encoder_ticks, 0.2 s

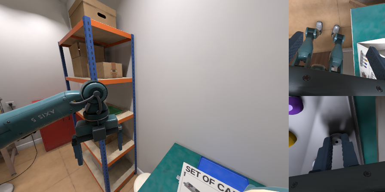R joints 73 112 -139 63 140 -42 -7, -18 -729 24, 0 0 -100, -94 -35 0, 17. L joints 98 5 -72 84 -83 109 -98, 415 -43 372, 0 0 -100, 0 -100 0, 110. Torso joints 455. Base. Camera 112 -44 633, 86 -45 -24, -47 -88 0
2882,3326,468,2760,3641,1570,1972,17,3166,2099,1226,3007,1100,3287,936,110,455,0,0,2048

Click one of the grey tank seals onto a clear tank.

2815,3346,543,2806,3617,1572,2001,0,3165,2101,1226,3009,1101,3287,936,110,455,0,0,2048
